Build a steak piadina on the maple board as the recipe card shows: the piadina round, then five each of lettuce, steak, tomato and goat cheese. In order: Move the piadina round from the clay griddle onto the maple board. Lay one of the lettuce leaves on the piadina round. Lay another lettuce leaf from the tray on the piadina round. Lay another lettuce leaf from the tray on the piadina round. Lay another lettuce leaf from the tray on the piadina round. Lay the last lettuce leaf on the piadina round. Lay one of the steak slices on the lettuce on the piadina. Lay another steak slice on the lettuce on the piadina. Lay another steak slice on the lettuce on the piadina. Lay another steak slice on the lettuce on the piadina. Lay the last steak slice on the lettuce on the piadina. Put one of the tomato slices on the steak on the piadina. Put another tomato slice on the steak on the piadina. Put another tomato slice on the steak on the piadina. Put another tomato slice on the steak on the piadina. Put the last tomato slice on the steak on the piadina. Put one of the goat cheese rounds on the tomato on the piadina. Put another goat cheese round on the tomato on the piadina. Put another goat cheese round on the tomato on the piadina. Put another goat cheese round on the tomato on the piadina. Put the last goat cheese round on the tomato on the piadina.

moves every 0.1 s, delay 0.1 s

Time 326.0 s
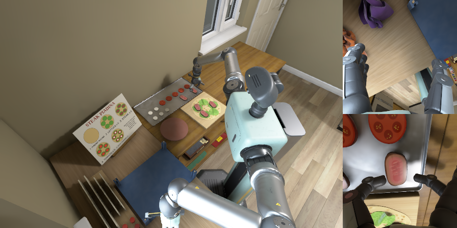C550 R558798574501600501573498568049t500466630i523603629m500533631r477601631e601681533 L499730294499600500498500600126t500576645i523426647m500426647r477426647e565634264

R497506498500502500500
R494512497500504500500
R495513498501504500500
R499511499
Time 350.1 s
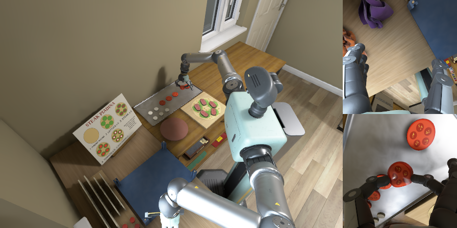C550 R529789572495600500599505489037t500473629i523591637m500527630r477592637e589685534 L499730294499600500498500600126t500576645i523426647m500426647r477426647e565634264

R541493464
R542497462499500499500
R543500463499499498500
R543500463
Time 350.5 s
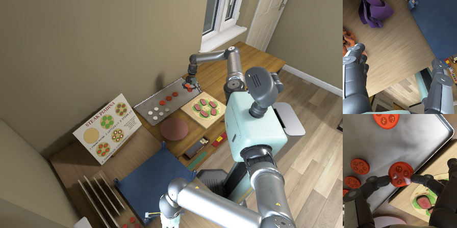C550 R546785558497600501599503489037t500473629i523591637m500527630r477592637e608679532 L499730294499600500498500600126t500576645i523426647m500426647r477426647e565634264

R542500463500500499500
R542500463500500498500e536489486
R537504467e527494488
R530511473499500499500e520496491
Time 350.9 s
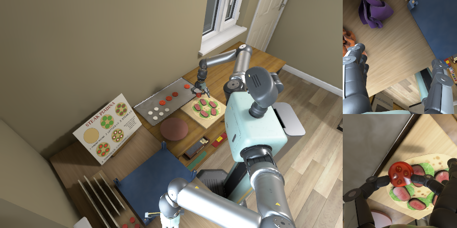C550 R564785541499600501599501489037t500473629i523591637m500527630r477592637e625673526 L499731294499600500498500600126t500576645i523426647m500426647r477426647e565634264

R520515482
R510516491
R504512498
hold
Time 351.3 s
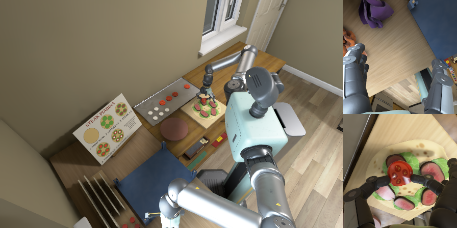C550 R573791533500600500599500489037t500473629i523591637m500527630r477592637e630672524 L499730294499600500498500600126t500576645i523426647m500426647r477426647e564634264

hold
R501499499
R501499499
Rt500501500i500502500m500498500r500501500
